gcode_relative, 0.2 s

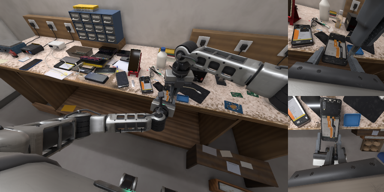R 505 -22 119, 0 0 -100, 22 -98 0, 11. L 526 6 39, 92 -9 -37, -10 -99 -1, 74. Camera 116 21 508, 64 18 -75, 27 -96 0

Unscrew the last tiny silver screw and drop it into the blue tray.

T1 G91 G1 X0.0 Y0.8 Z0.1 A0.0 B0.0 C-25.1 S0.1
T2 G91 G1 X0.0 Y0.0 Z0.0 A0.0 B0.0 C0.0 S64.1
